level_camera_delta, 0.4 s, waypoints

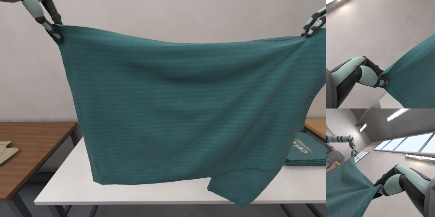R 347 2 409, -69 64 32, -59 -76 26, 0, tips 9 34 104, 18 37 104, 3 42 107. L -240 2 405, 26 89 37, -16 42 -89, 0, tips 13 -30 106, 18 -42 105, 4 -39 105. Base. Head 0 25. Camera 1527, 0 44 90, 100 0 0

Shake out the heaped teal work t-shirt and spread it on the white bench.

R500504513499500500500t508529485i497483490m502486492 L500504513500500501500t504466483i496522488m500510494 B497500500
